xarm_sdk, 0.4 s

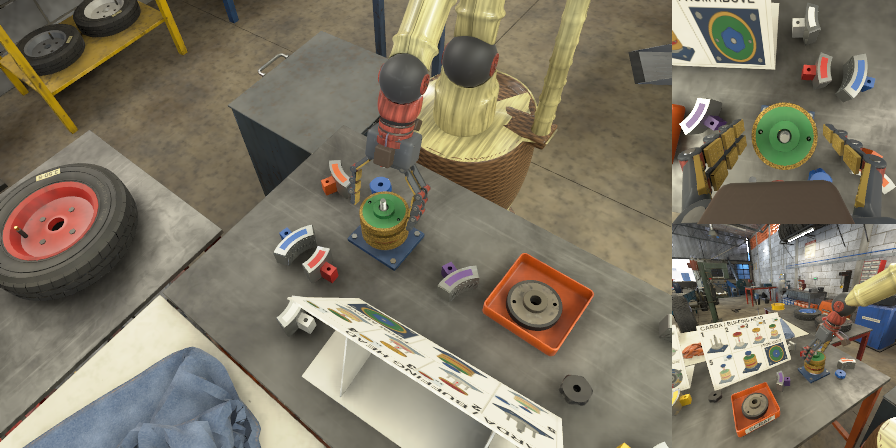R 493 76 110, 35 5 -94, 14 -99 0, 118. Camera 961 457 935, -38 -44 -81, -62 77 -12
arm.set_servo_cartesian([493.0, 75.8, 109.9, 179.9, -20.7, 7.9])
arm.set_gripper_position(762)

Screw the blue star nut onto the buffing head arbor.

arm.set_servo_cartesian([491.8, 74.6, 140.1, 179.5, -19.7, 11.8])
